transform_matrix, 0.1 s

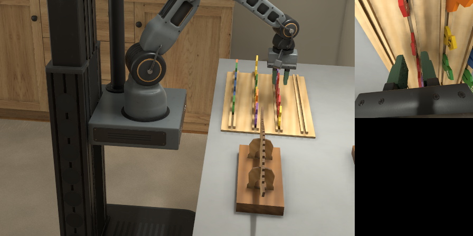R 498 166 109, 0 1 -100, -100 3 0, 26. Base. Camera 299 -1675 888, -7 89 -46, 100 9 2
matrix: -0.032 -0.999 0.003 0.498 -0.999 0.032 0.009 0.166 -0.009 -0.003 -1.000 0.109; gripper: 0.026
base: 0.000 0.000 0.000

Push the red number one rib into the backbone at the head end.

matrix: -0.032 -0.999 0.003 0.498 -0.999 0.032 0.009 0.165 -0.009 -0.003 -1.000 0.083; gripper: 0.015
